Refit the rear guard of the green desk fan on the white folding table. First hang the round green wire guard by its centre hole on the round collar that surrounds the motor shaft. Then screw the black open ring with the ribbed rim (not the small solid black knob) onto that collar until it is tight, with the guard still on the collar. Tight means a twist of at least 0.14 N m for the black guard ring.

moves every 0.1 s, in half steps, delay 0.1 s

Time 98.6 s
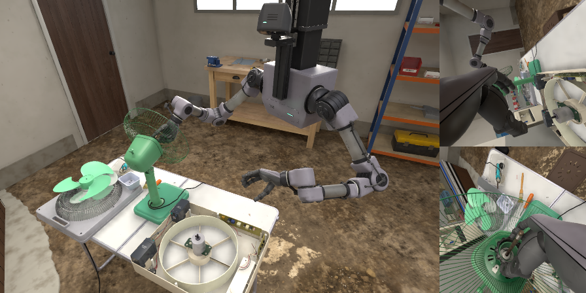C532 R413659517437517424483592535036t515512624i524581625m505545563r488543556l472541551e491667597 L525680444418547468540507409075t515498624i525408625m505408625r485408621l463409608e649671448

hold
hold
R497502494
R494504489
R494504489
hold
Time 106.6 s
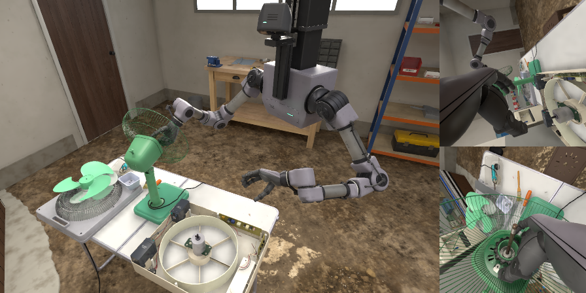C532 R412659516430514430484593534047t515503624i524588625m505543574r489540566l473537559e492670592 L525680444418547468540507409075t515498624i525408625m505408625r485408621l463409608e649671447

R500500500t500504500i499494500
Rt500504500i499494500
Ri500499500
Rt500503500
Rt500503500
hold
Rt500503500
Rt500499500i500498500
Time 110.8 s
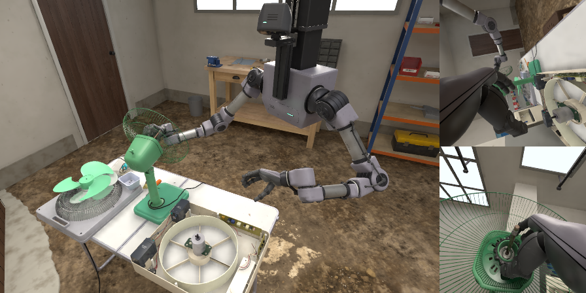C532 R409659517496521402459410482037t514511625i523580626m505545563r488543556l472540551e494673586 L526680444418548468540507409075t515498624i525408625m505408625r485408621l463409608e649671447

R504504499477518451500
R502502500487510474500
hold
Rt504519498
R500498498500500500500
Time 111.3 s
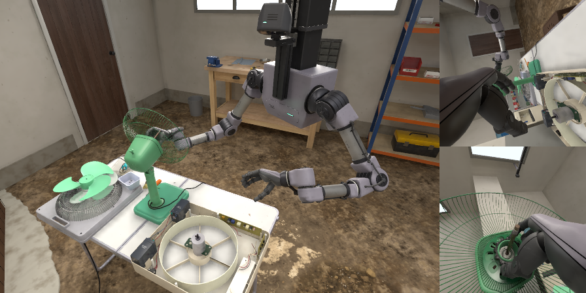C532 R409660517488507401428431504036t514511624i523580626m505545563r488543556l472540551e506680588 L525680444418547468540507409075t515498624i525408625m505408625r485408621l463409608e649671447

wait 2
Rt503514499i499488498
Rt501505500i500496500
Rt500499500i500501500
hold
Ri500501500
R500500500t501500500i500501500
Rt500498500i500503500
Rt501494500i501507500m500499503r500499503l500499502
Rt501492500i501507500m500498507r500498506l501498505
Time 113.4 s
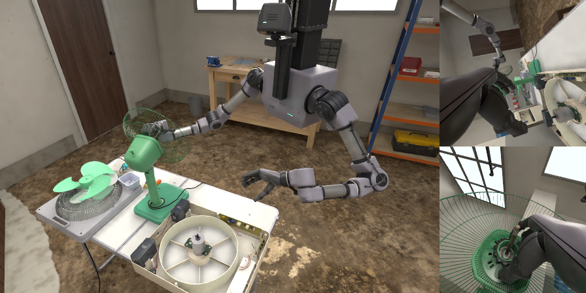C532 R409658517495537407499407463048t515503624i524589626m505543574r489540566l473538560e486666584 L525680444418547468540507409075t515498624i525408625m505408625r485408621l463409608e649671448

R504492497539470582500
R505492495541470582500
R507494495542470584500
R508496497542470586500
R509498496542470584500
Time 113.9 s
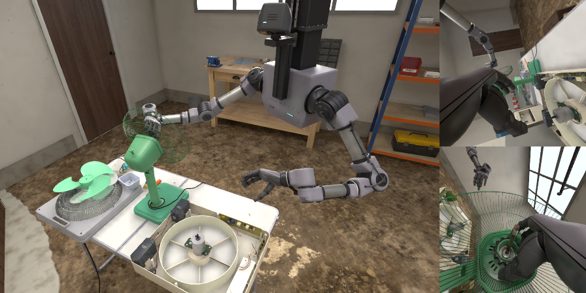C532 R409658516481560422568451446048t515503624i524589626m505543574r489540566l473538560e474651582 L525680444418547468540507409075t515498624i525408625m505408625r485408621l463409608e649671448

R509498496539472582500
R509500496539472582500
R510502498542470584500
R508502499539472580500
R508504499539472582500
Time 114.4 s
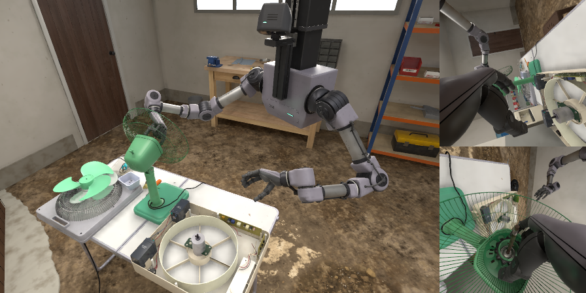C532 R411658516452560436587532464048t515503624i524589626m505543574r489540566l473538560e474651584 L525680444418547468540507409075t515498624i525408625m505408625r485408621l463409608e649672448

R508508499539472580500
R508508499539472580500
R506508499539472580500
R504510501540470584500
R503510504539472582500
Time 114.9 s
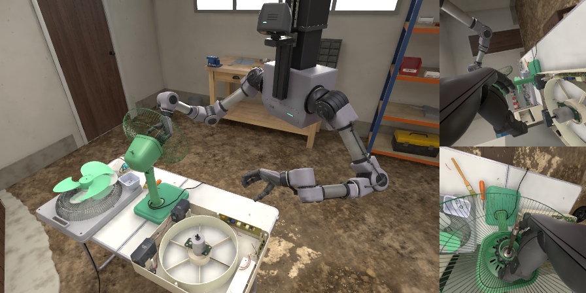C532 R411659515431536438543590505048t515503624i524589626m505543574r489540566l473538560e481660586 L525680444418547468540507409075t515498624i525408625m505408625r485408621l463409608e649671447

R503510504539474578500
R500506502532478565500
R500504502523484549500t500501500
R498502502511492526500t500504500i500497500
hold
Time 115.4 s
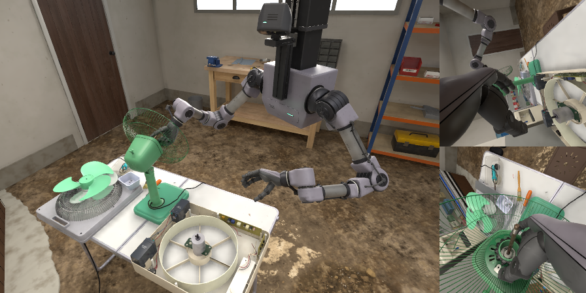C532 R412659516429513431484593534048t515503624i524589626m505543574r489540566l473538560e492670592 L525680444418547468540507409075t515498624i525408625m505408625r485408621l463409608e649671447

Rt500504500i500497500
R500500500500500500500t500504500i500496500
hold
Rt500503500i500496500
Rt500503500i500496500
Ri500496500
Rt500498500i500500499
Rt500505500i499494499m500500499r500500499l500500499
Rt501512499i499488498m500500497r500500497l500500497
Rt501517498i499483498
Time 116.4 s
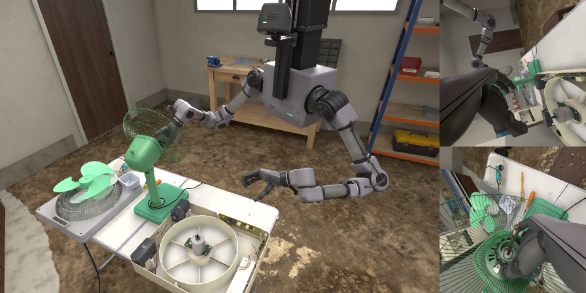C532 R412660516429512430482592535038t515509624i524582625m505543574r489540566l473538559e493671593 L525680444418547468540507409075t515498624i525408625m505408625r485408621l463409608e649671447

Rm500500497r500500497
Rt501517498i498481498m500500497r500500497l500500498
Rm500500497l500500498
Rt502517498m500500497r500500497l500500498
R500500500499500496500m500500497r500501497l500500498
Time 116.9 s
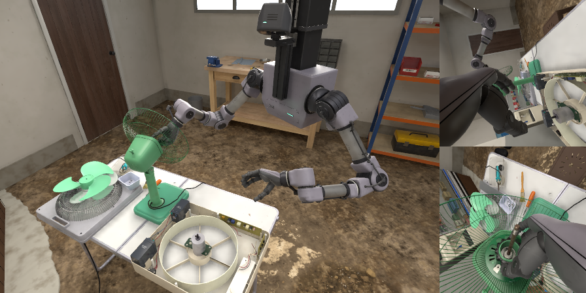C532 R411660516429512430482592535035t514512624i524581626m505543569r489541561l473538555e493671593 L525680444418547468540507409075t515498624i525408625m505408625r485408621l463409608e649671448

R500498498493506483500
R502496498484512466500m500500497r500501497l500501498
R501494496472520444500
R499492496464524427500
R497490496461526418500m500501498r500501499l500501498
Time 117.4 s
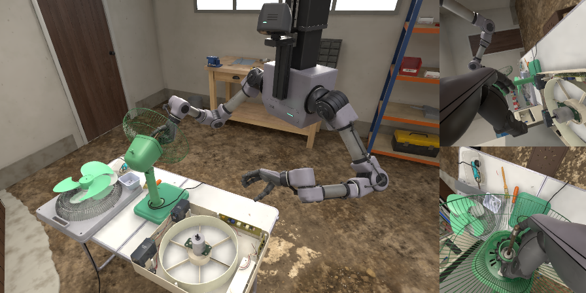C532 R412659516428524435514597521035t514511624i524580626m505543565r488542557l473539553e489667590 L525680444418547468540507409075t515498624i525408625m505408625r485408621l463409608e649671448

R497490496461528418500
R495490497461528420500
R493490497461528418500
R491490497461528418500
R492492499461528420500
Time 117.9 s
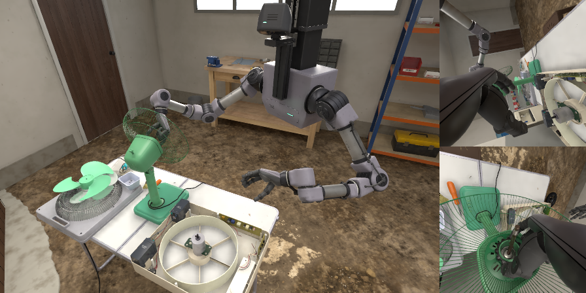C532 R411658516442553439577560479036t514512624i524581626m505544563r488543556l472539551e477655585 L525680444418547468540507409075t515498624i525408625m505408625r485408621l463409608e649671448

R490492500459528420500
R490494502459528422500
R490496502461530422500
R488496502461530422500
R489498504461530422500
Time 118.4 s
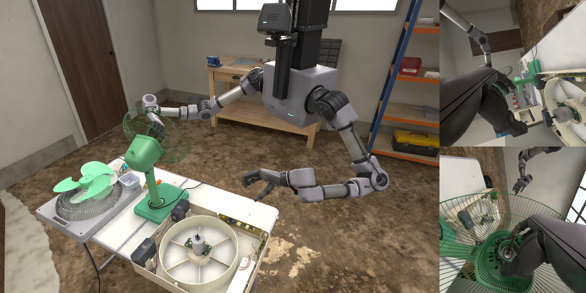C532 R410658516473563427582475448036t515511624i524581626m505544563r488543556l472539551e473649582 L526680444418547468540507409075t515498624i525408625m505408625r485408621l463409608e649671447

R489500504461530420500
R489502504461530420500
R491504504461530420500
R492504503463530419500
R492506503461530418500
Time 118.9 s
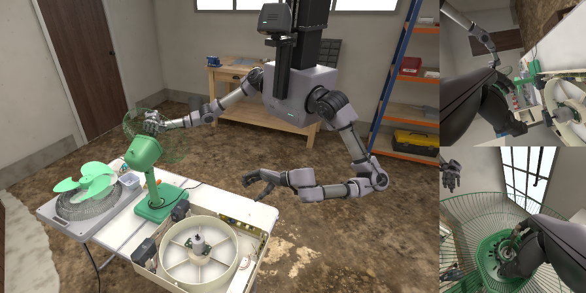C532 R409658516493549413533419452036t515511624i523580626m505544563r488543556l472539551e476654581 L526680444418548468540507409075t515498624i525408625m505408625r485408621l463409608e649671447

R495508505461532418500
R497508505461530420500
R500510502461530418500
R500510502463528421500
R502508500470524434500t503519498i498484497m500501499l500501500
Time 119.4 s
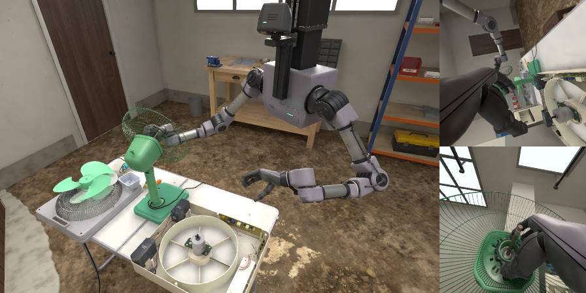C532 R409659517495520402457411484036t514510624i523579626m505544563r488543556l472539551e493672586 L525680444418548468540507409075t515498624i525408625m505408625r485408621l463409608e649671447

R502506500477520451500
R500504500487512474500
hold
hold
R500502500494504489500t506518499
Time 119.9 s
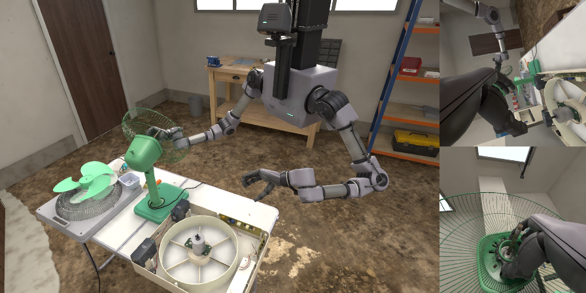C532 R409660517489509401432427501036t513511624i523580626m505545562r488543556l472540551e504679588 L525680444418547468540507409075t515498624i525408625m505408625r485408621l463409608e649671448

R500504500490508479500
R500504500490508477500
R500502500490508479500
R500502500491508481500
R500502500491508483500
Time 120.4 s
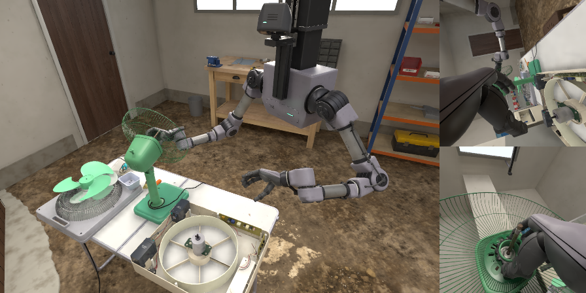C532 R409660517485504401422439509036t512511624i524580626m505545562r488543556l472540551e508681588 L525680444418547468540507409075t515498624i525408625m505408625r485408621l463409608e649671448

hold
Rt509518498i498482496
R500502498497502496500
hold
Rt510517499
Rt508513499i498486498
Rt503504500i500495500
Rt500499500i500501500
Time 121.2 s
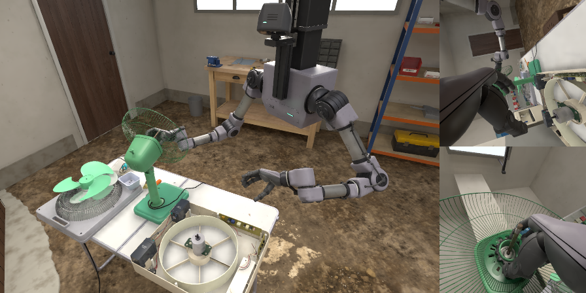C532 R409660517484502401419443512036t511512624i524581626m505545562r488543556l472540551e510682588 L525680444418547468540507409075t515498624i525408625m505408625r485408621l463409608e649671448

hold
Rt500499500
Rt500499500i500501500
Rt500497500i500502500
Rt502493500i501507500m500499503r500499503l500499502
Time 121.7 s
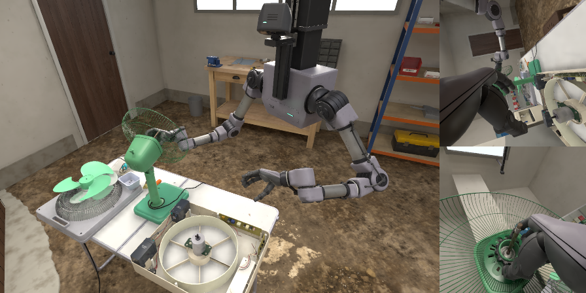C532 R409660517483502402418444513040t511510624i524584626m505545562r488543556l472540551e511683588 L525680444418547468540507409075t515498624i525408625m505408625r485408621l463409608e649671447

Rt503493500m500498507r500498506l500499504
Rt503496500i500504500m500499508r500497507l500499504
R501498504t502499500m500499507r500499506l500499505
R507494517m500500505r500500504l500499504
R514488534503500504500t501500500m500500504r500500503l500499504
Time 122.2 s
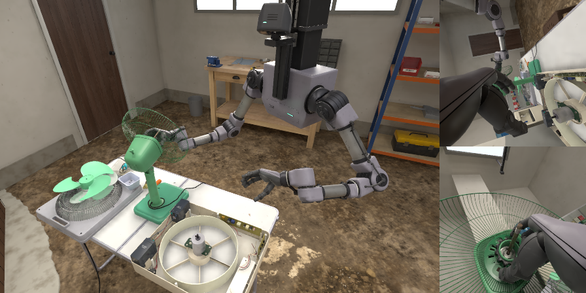C532 R409660517483502402418444514048t514503624i524590626m505543571r489540564l473539556e511683588 L525680444418547468540507409075t515498624i525408625m505408625r485408621l463409608e649671447

R520484543506496511500
R520482545509494519500
R518482545511492525500
R518480545511490528500
R518482545514488530500
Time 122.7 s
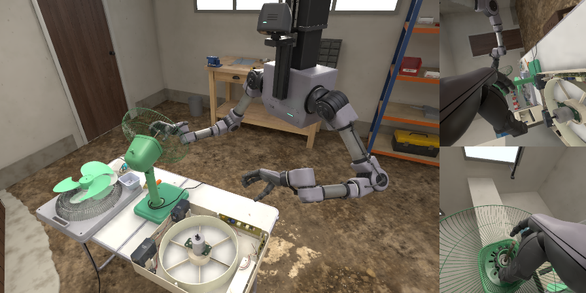C532 R414656528486506401427432506048t515503624i524590626m505544574r489540566l473538559e512680601 L525680444418547468540507409075t515498624i525408625m505408625r485408621l463409608e649671447

R518482545514488530500
R520482545514490530500
R520482545514490530500
R520482543514488530500
R518482542513488528500
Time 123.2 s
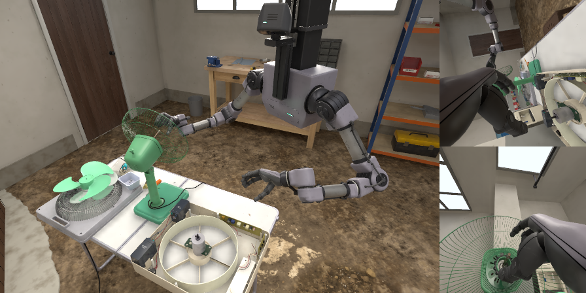C532 R420651541493518402451414488048t515503624i524590626m505544574r489540566l473538559e508670618 L525680444418547468540507409075t515498624i525408625m505408625r485408621l463409608e649671447

R511488526507494519500
R504496509503498508500
R502500500
hold
hold
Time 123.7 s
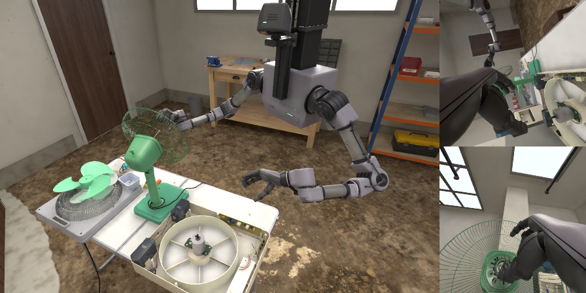C532 R422649545494521402458411483048t515503624i524590626m505544574r489540566l473538559e507667622 L525680444418547468540507409075t515498624i525408625m505408625r485408621l463409608e649671447

hold
hold
hold
hold
hold
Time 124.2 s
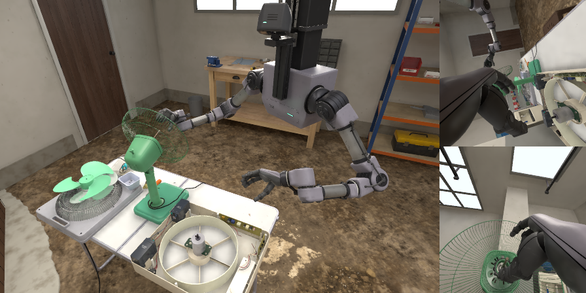C532 R422649545494521402458411483048t515503624i524590626m505544574r489540566l473538559e507667622 L525680444418547468540507409075t515498624i525408625m505408625r485408621l463409608e649671447

hold
hold
hold
hold
hold
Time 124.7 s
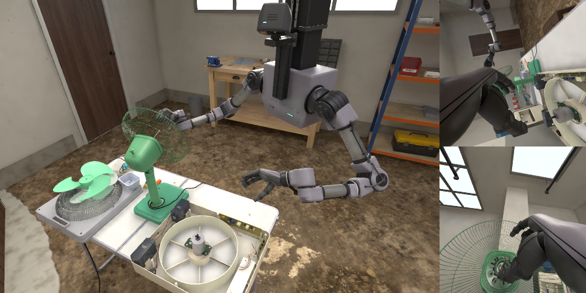C532 R422649545494521402458411483048t515503624i524590626m505544574r489540566l473538559e507667622 L525680444418547468540507409075t515498624i525408625m505408625r485408621l463409608e649671447

done
